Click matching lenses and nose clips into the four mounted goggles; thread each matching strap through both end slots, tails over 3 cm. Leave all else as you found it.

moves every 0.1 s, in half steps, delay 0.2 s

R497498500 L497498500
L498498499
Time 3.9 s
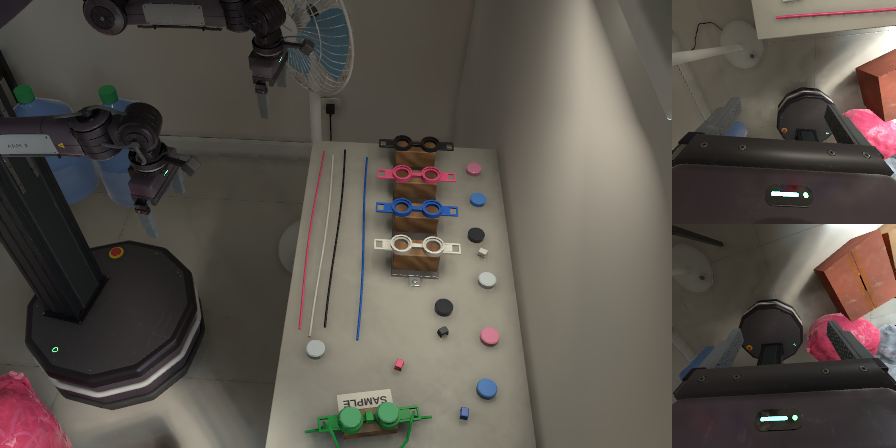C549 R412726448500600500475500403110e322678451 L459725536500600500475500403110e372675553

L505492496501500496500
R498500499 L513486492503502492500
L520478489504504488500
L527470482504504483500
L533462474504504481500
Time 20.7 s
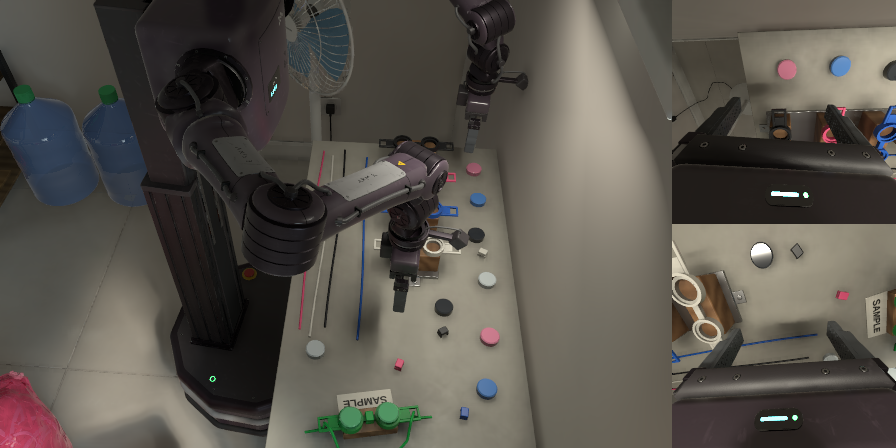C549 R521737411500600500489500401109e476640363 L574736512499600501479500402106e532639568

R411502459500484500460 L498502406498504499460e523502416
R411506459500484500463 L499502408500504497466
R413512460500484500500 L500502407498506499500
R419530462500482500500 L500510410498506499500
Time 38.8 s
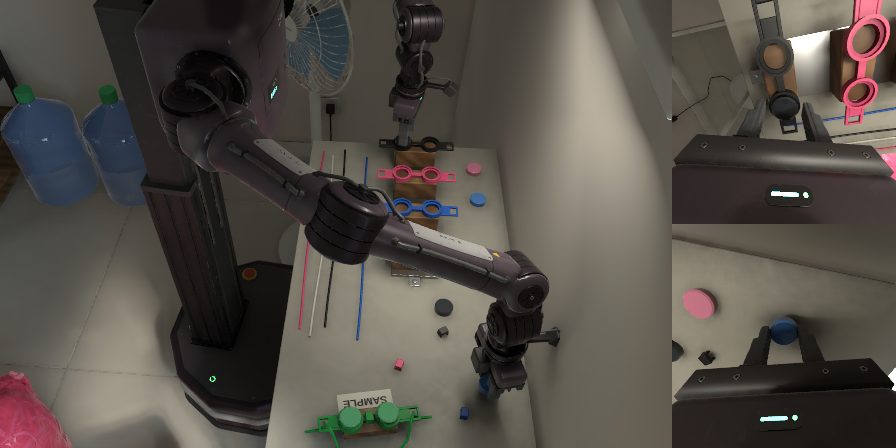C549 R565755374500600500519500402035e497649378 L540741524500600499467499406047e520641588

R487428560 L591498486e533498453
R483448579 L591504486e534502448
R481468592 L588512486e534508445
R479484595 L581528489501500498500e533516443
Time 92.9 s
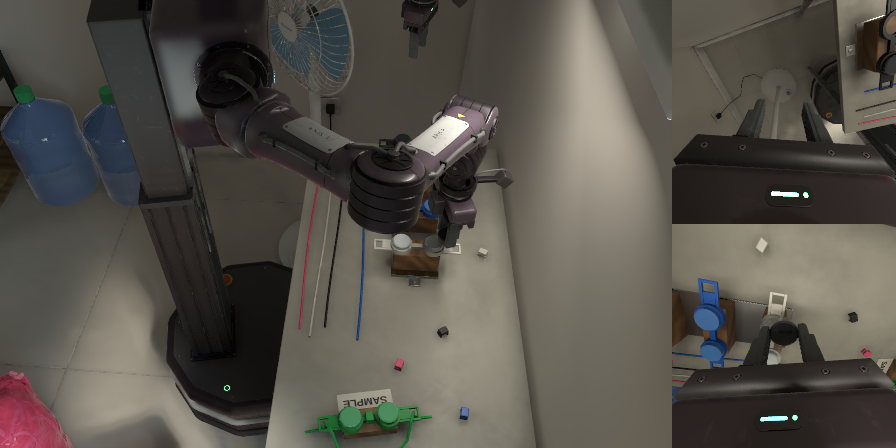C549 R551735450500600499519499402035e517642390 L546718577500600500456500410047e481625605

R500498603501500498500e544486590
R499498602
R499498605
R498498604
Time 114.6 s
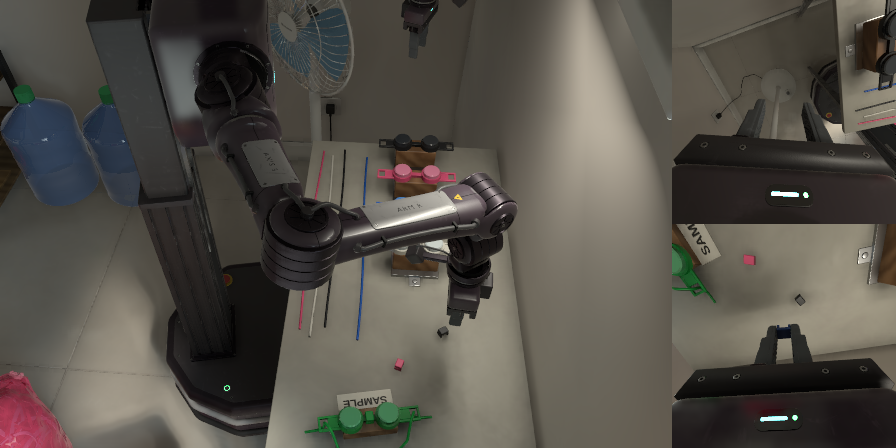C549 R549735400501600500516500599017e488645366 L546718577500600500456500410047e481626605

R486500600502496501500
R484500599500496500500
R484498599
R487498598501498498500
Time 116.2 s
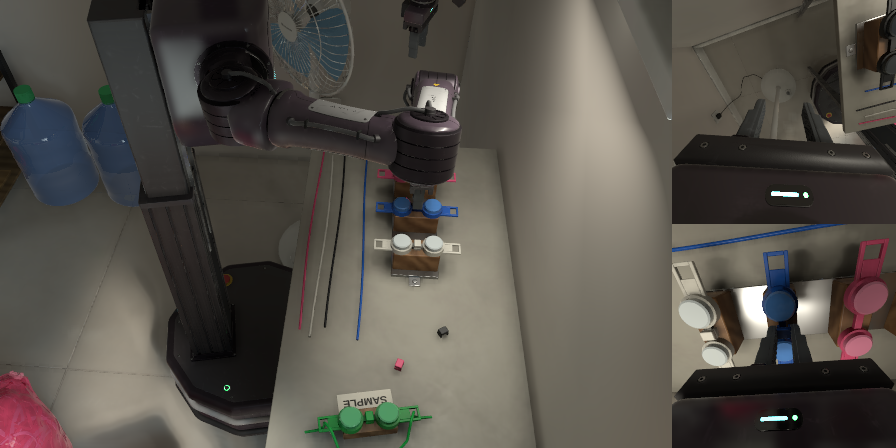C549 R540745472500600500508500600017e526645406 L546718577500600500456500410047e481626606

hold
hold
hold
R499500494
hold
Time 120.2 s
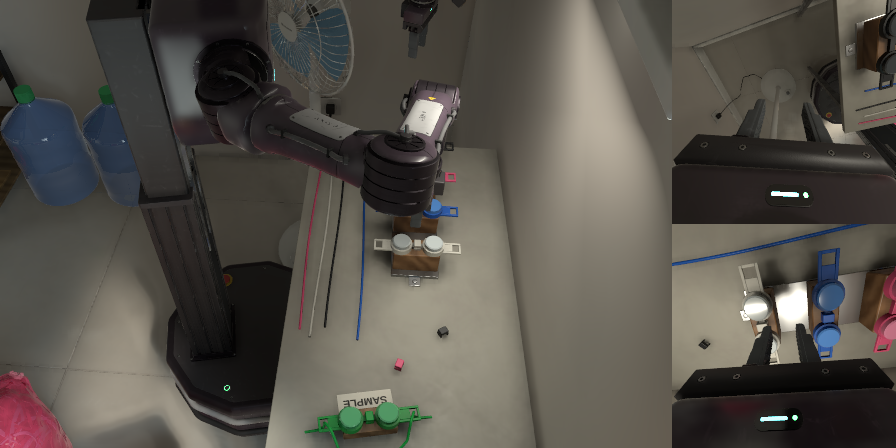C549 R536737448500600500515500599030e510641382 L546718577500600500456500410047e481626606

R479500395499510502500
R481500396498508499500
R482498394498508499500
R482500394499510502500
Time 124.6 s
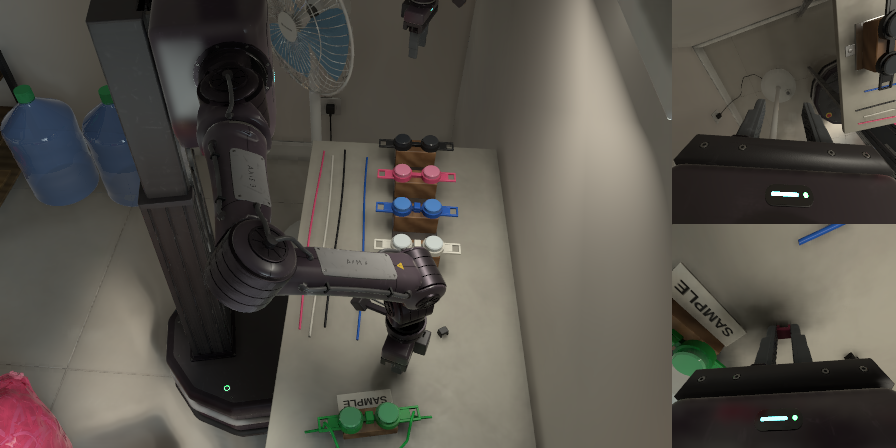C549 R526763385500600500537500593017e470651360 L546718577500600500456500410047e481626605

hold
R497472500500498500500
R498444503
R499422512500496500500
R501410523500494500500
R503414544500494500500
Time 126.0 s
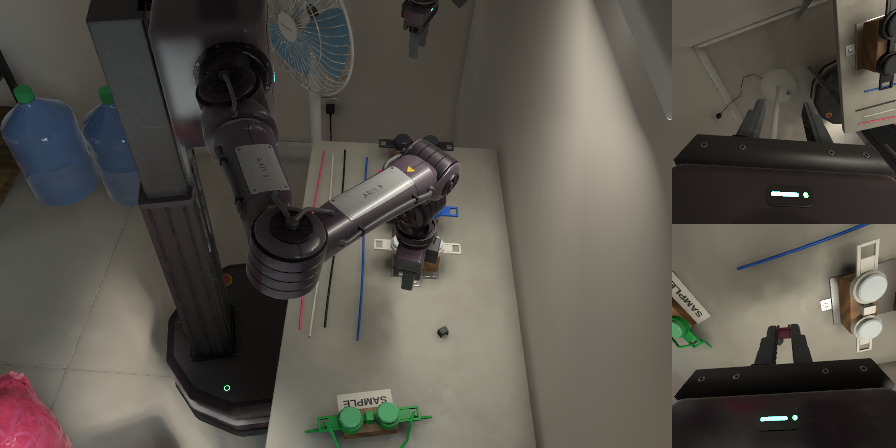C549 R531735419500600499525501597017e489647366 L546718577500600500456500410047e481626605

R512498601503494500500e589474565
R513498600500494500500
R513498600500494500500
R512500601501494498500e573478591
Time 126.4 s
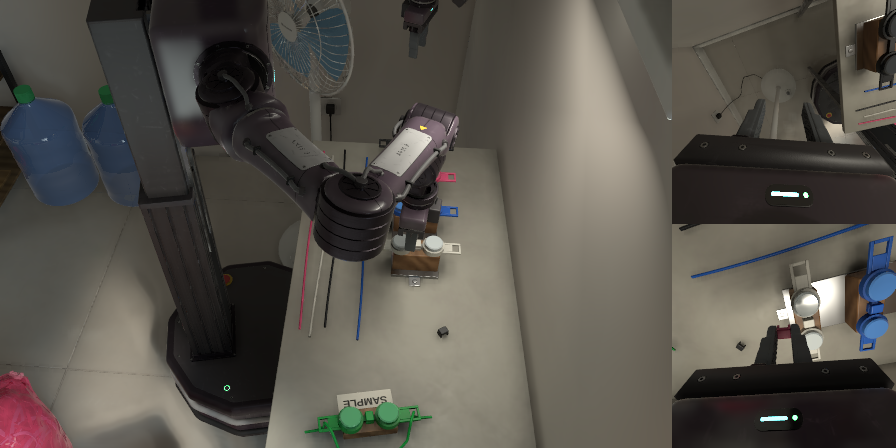C549 R534735445500600499520501598017e509642381 L546719577500600500456500410047e481626606

R512498601501494498500e565476595
R513496600501492498500e555490595
R510500600502492501500e546500594
R513502600500494500500e539504601
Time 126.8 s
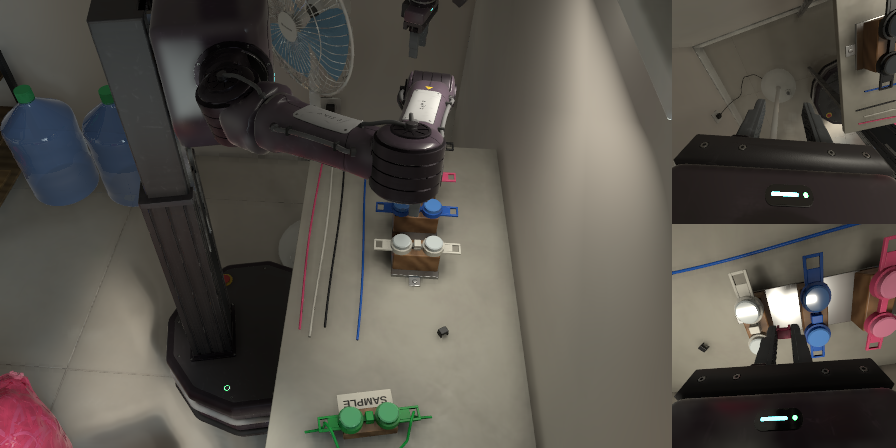C549 R537735465500600499516501599017e523638401 L546718577500600500456500410047e481626606

R513504600501494498500e529492604
R512514594501492498500e521492598
R512526584501492498500e515508594
R505538555
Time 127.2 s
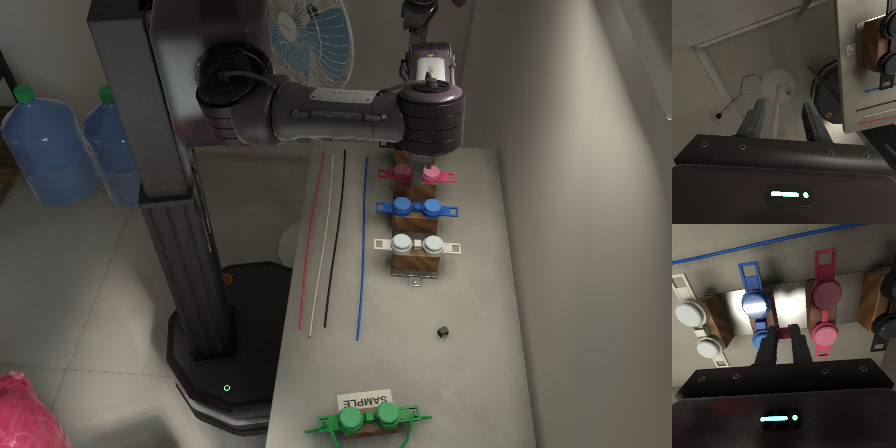C549 R541737490500600499510501600017e530637423 L546718577500600500456500410047e481626606

R502540526
R499524504
R498506499
R498500496500498500500
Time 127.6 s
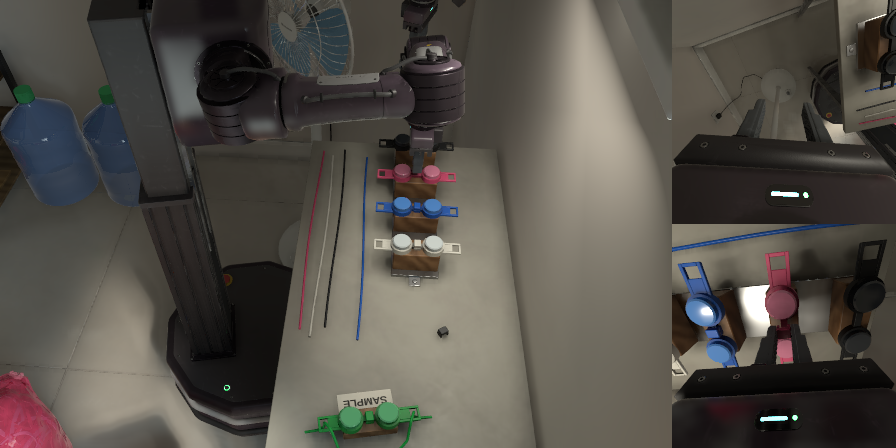C549 R542744498500600500508500600017e531642433 L546719577500600500456500410047e481626606

R498498499
R498498499500500500500
hold
R500500497
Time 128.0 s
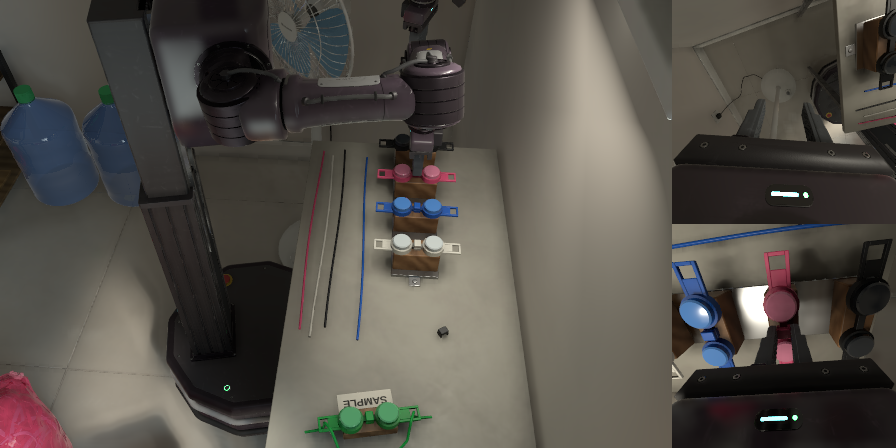C549 R542744498500600500507500600017e531642433 L546718577500600500456500410047e481626606

R500502497
R498506496
R498508496
R500512497
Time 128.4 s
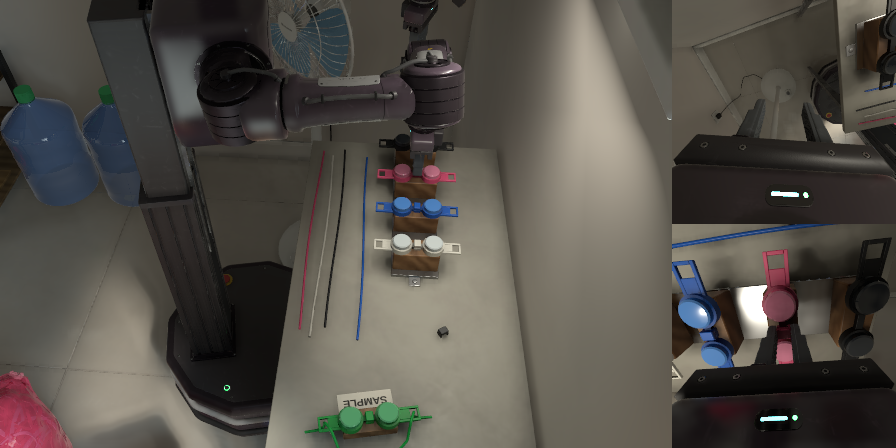C549 R542745498500600500508500600017e531642433 L546718577500600500456500410047e481626606

R500516497
R500524497
R500530497
R500532497
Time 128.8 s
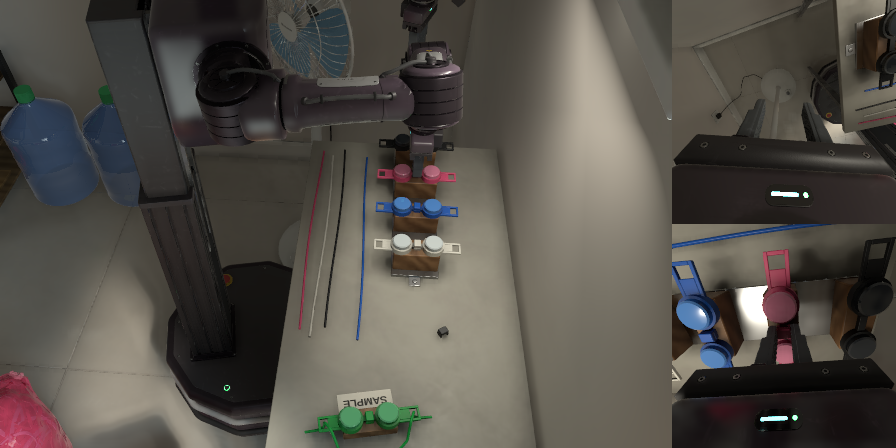C549 R542746498500600499508501600017e532643433 L545718577500600500456500410047e481626605

hold
hold
hold
R500520497
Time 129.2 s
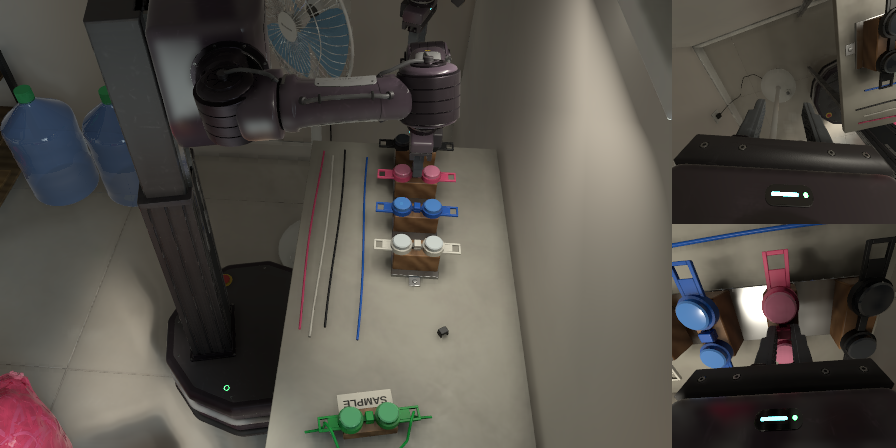C549 R542746498500600499508501600017e532643434 L545718577500600500456500410047e481626605

R498508496
R500498497
R500488497
hold
R494492498
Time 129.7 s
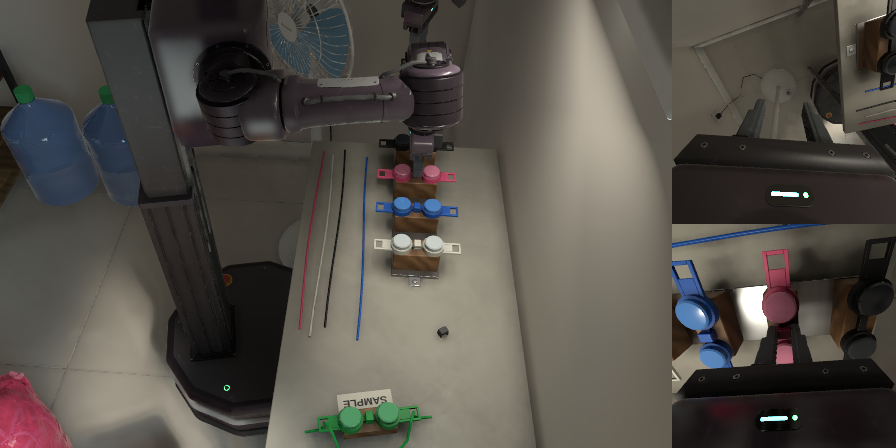C549 R542745498500600500508500600017e532643433 L546719577500600500456499410047e481626605

hold
hold
hold
hold
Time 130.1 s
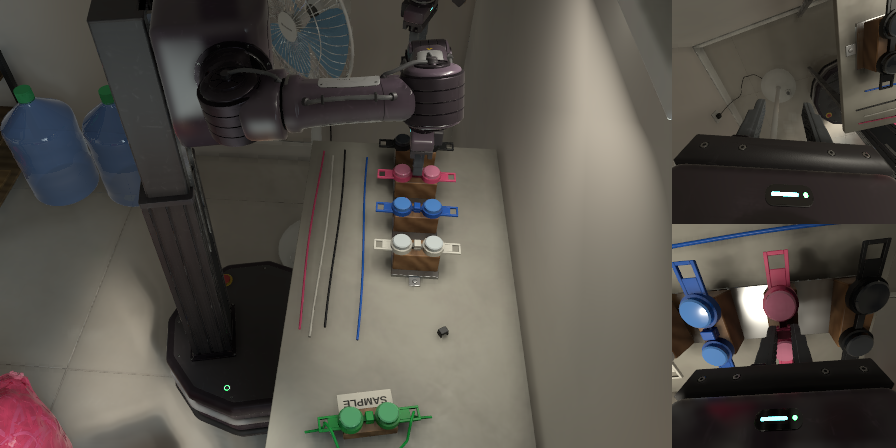C549 R542744498500600500508500600017e531642433 L546718577500600500456500410047e481626606

R499500494
hold
hold
hold
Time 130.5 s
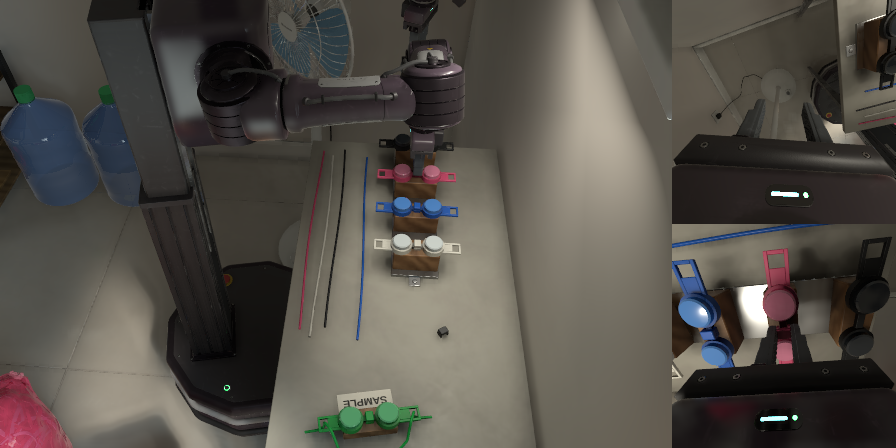C549 R542745498500600500508500600017e531642432 L546718577500600500456500410047e481626606

R497502498
hold
R498506499
R498510499
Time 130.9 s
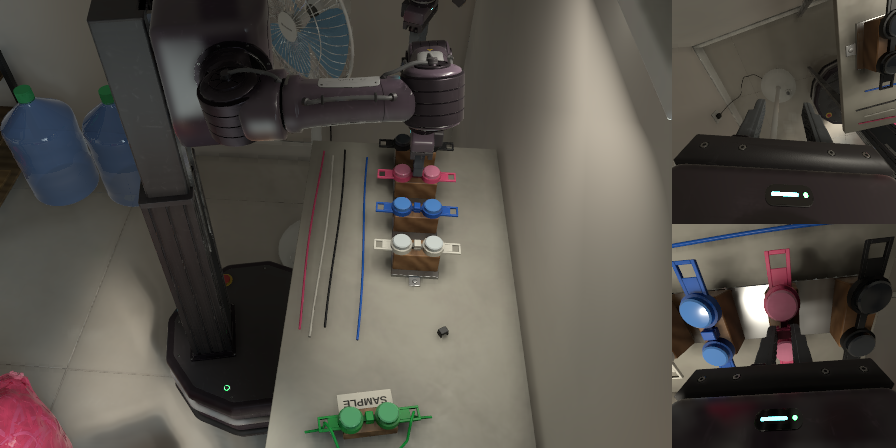C549 R542745498500600500508500600017e531642432 L546718577500600500456500410047e481626606

R498512496
R498514496
R497516498
R498518496
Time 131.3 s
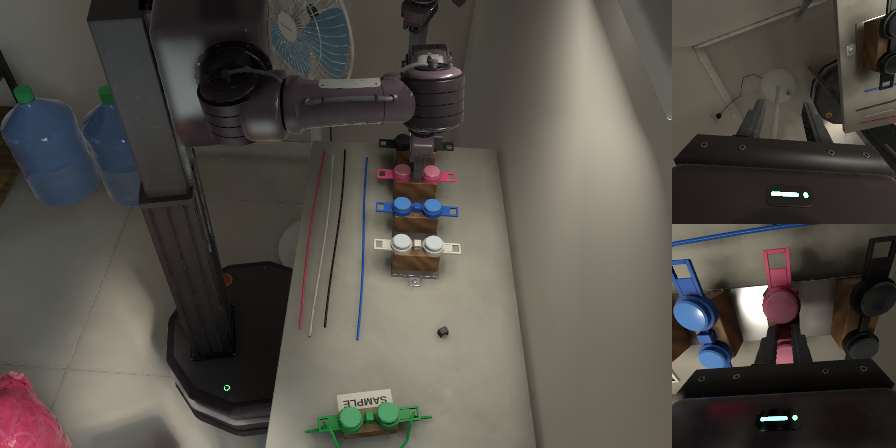C549 R542747498500600500507500600017e532644433 L546718577500600500456500410047e481626606

R498518496
hold
hold
hold
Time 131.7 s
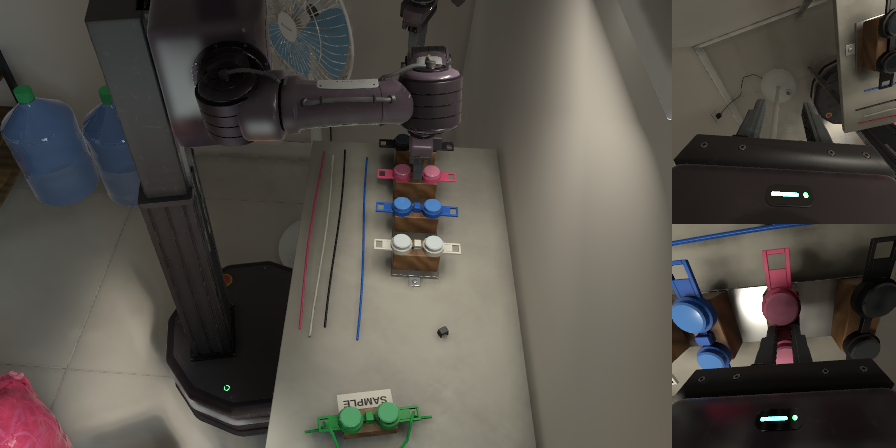C549 R542748498501600500508500600017e532644433 L545718577500600500456500410047e481626605

R498512496
R498506496
R498502496
R498498496
R498496496
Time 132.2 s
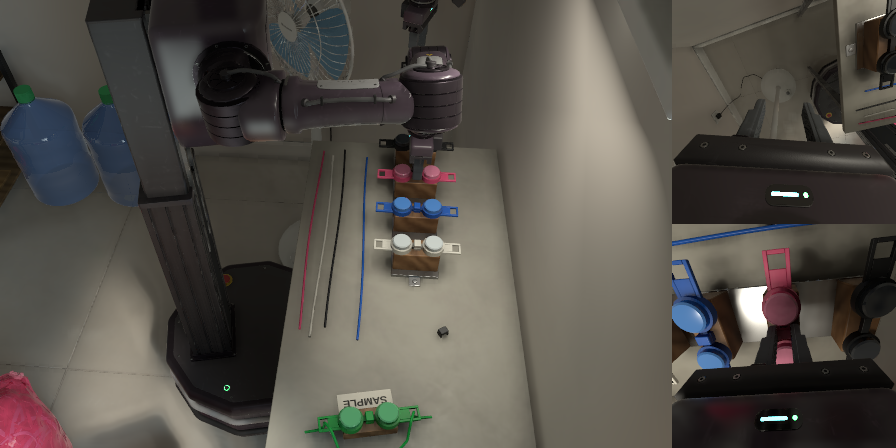C549 R542748498500600500507500600017e532644433 L546719577500600500456500410047e481626605

hold
hold
R500496497500500500510
hold
hold
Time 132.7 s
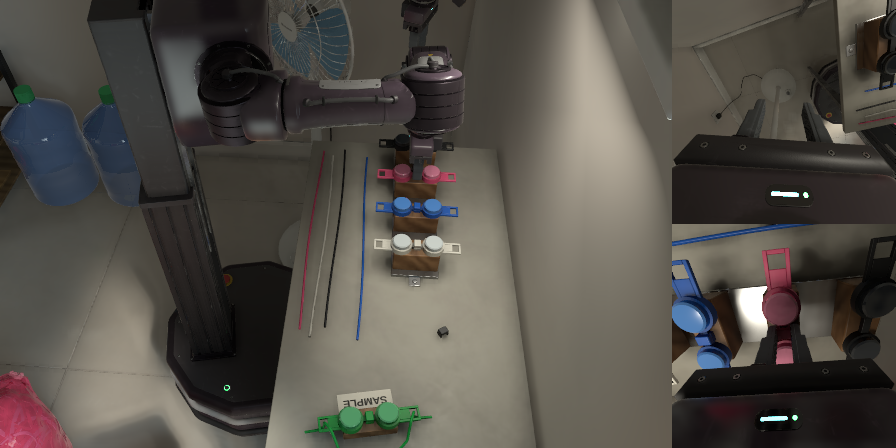C549 R542748498500600500508500600017e532644432 L546718577500600500456500410047e481626606

hold
hold
hold
R496486495
R497460490500504500500e498474489
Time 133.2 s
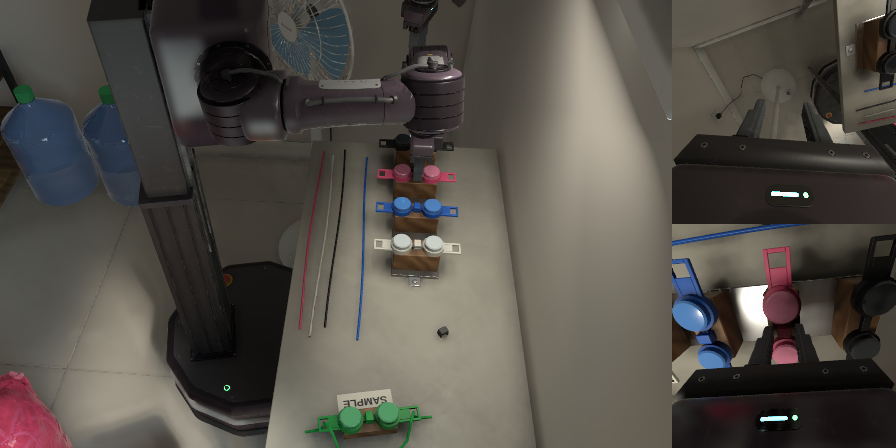C549 R542747498500600500508500600027e532644433 L546718577500600500456500410047e481626606

R500450468500510500503e495466465
R502456435500520500500
R503472409502526501500
R505488396502528501500
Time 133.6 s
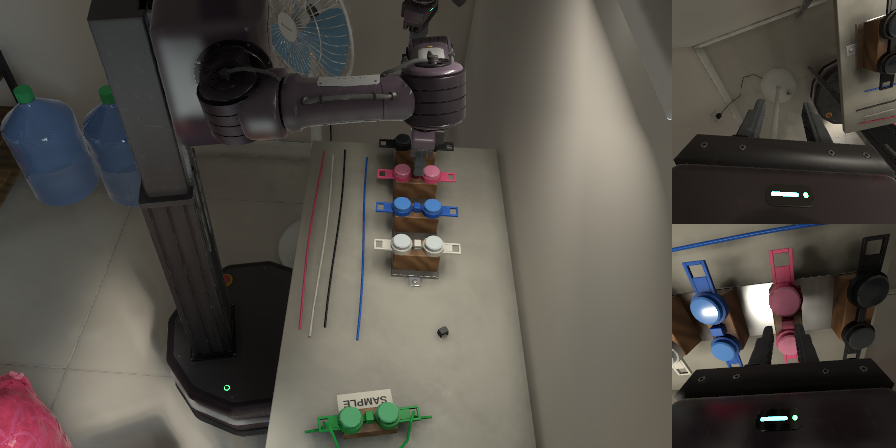C549 R542738491500600500516500599027e530638424 L546719577500600499456499410047e481626606

R506498391500526500500
R506500394500526500500e467498418
R504500397500526500500
R505498396498526499500
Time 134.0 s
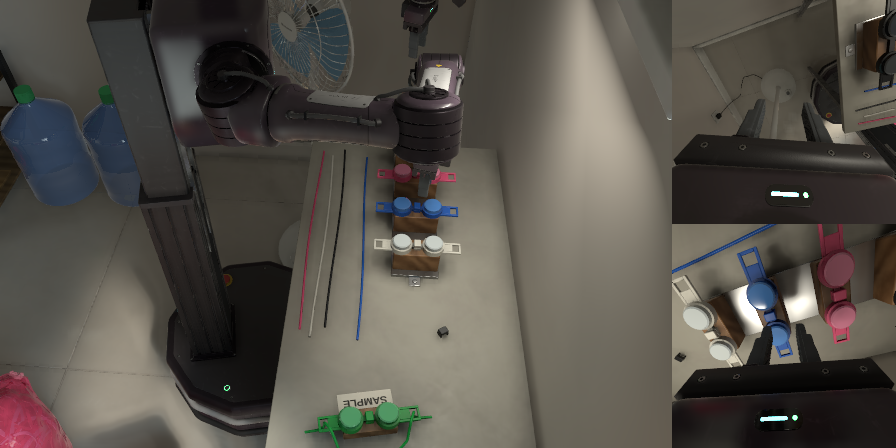C549 R544737467500600501536499593030e524637402 L546718577500600500456500410047e481626606

R505498396498528499500
R505500396499528502500
R506500394499526502500
R506500394500526500500e441502441
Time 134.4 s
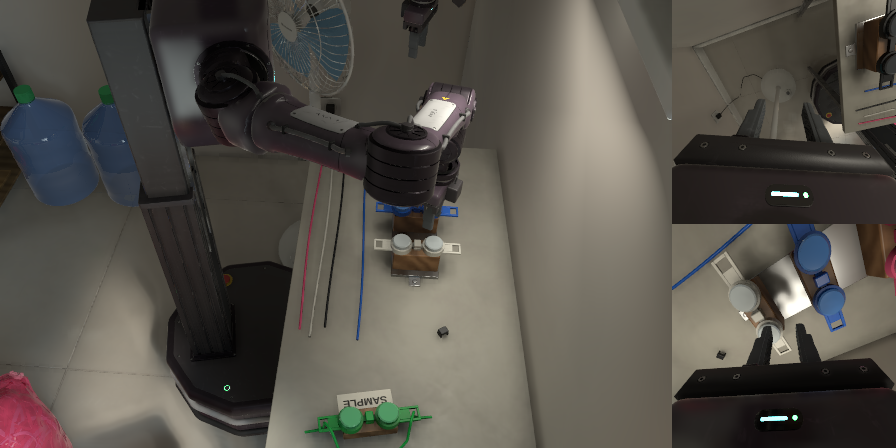C549 R545737447500600500553500585030e512639385 L546718577500600500456500410047e481626606

R505502396500526500500
R505504396500528500500
R504516400498530499500
R504534407498532499500
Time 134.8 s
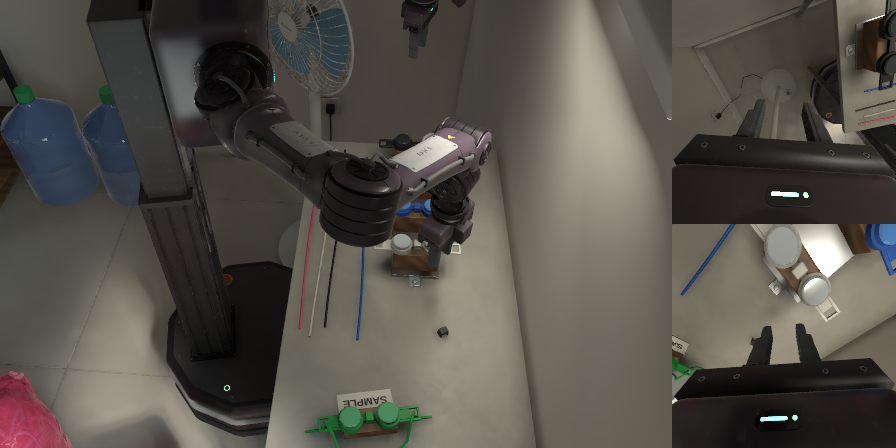C549 R547738421500600501571500570030e498641372 L546718577500600500456500410047e481626606

R503556426500532500500
R503576448500528500500
R500578468498522499500
R499564487498516499500
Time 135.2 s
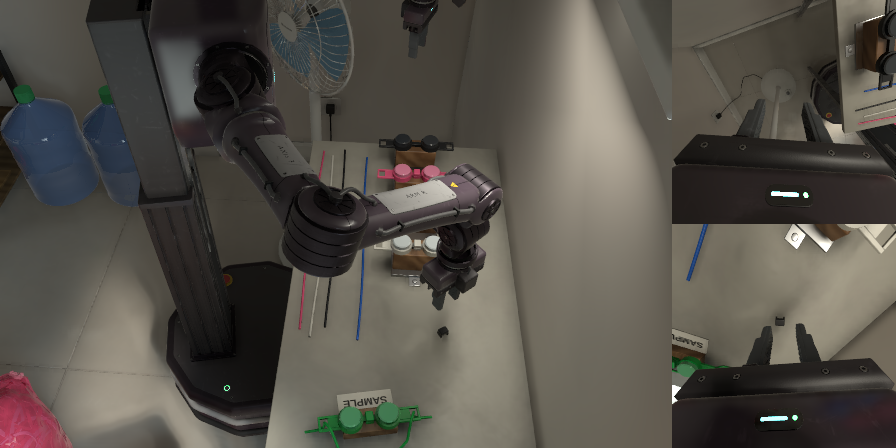C549 R548747405500600501584500554030e493646368 L546718577500600500456500410047e481626606

R498542499e516520509 Le504500498
R498516503500502500500
hold
hold
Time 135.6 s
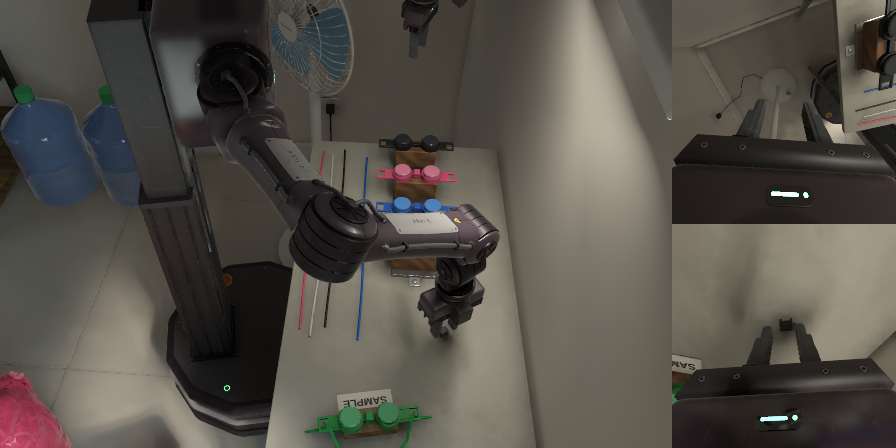C549 R548760402500600500589500545030e495650370 L546718577500600500456500410047e481626606

R497498500
hold
hold
R498496503
hold
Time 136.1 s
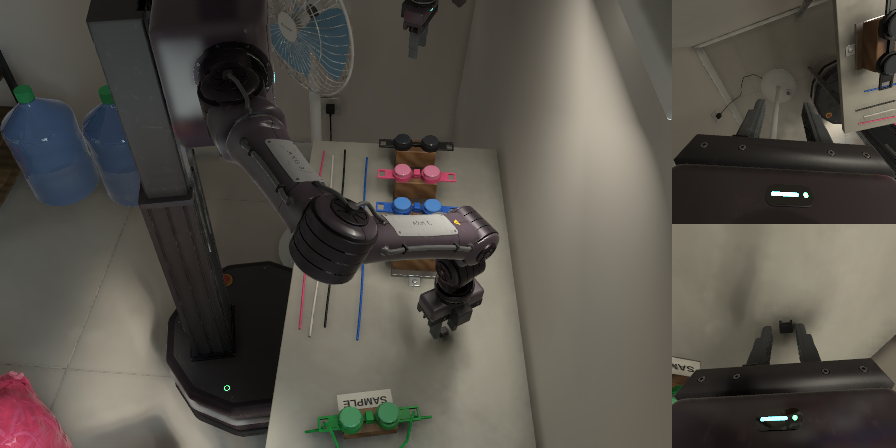C549 R548760402500600500589500545030e495650370 L546718577500600500456500410047e481626606

hold
hold
R499506502498502499500
R500512503498504499500
R500512503
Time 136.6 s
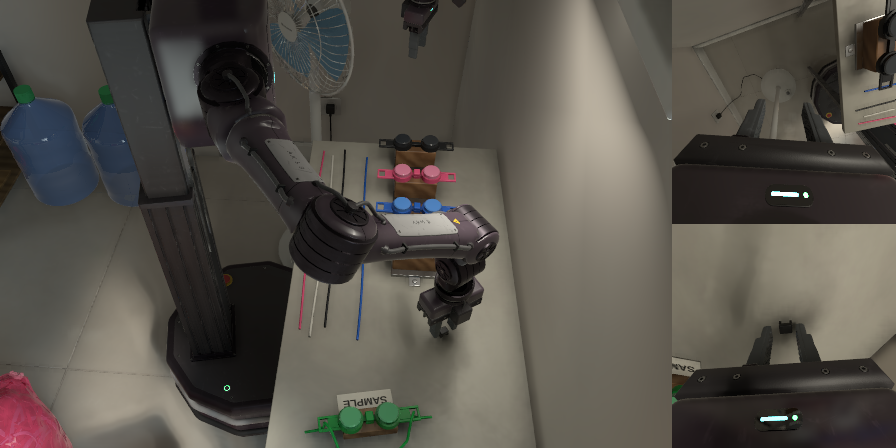C549 R548760403500600500589500545030e495650370 L546718577500600500456500410047e481626606

R499508502
R497504500
hold
hold
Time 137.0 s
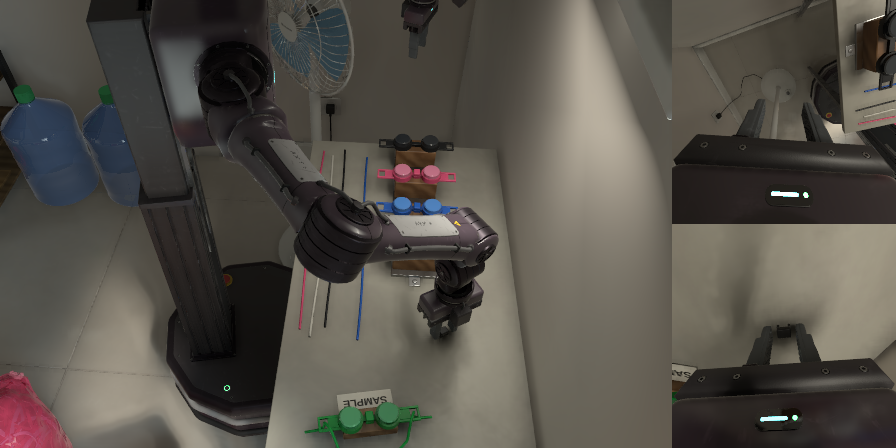C549 R549762403500600500590500544030e496651371 L546718577500600500456500410047e481626606

R498498499500500500470
hold
hold
hold
hold
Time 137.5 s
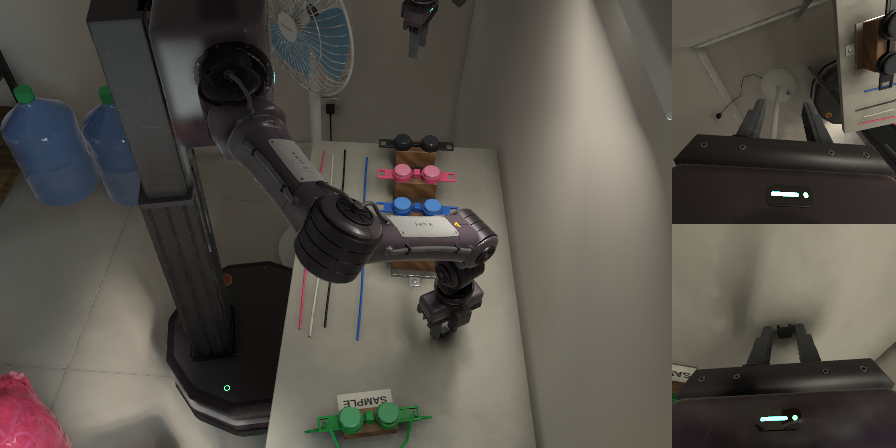C549 R549763403500600500590500544029e496651371 L546718577500600500456500410047e481626606

hold
hold
hold
R497470500500496500500
R498440503500492500500
